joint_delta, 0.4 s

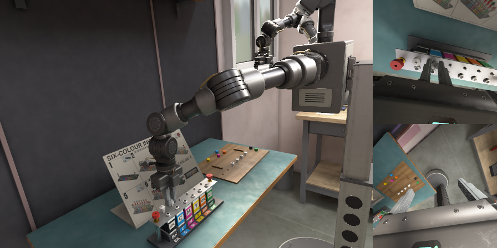R joints 145 38 -126 125 -68 34 -164, 420 -279 431, 0 -1 -100, -42 -91 1, 110. L joints 90 76 -119 66 -64 11 79, 387 713 120, 0 0 -100, -7 -100 0, 17. Torso joints 908. Base. Camera -133 1209 606, 61 -74 -28, -78 -61 -10

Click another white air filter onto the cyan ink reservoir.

R499500500501500499500500 L500500500501500500501511 B500500500
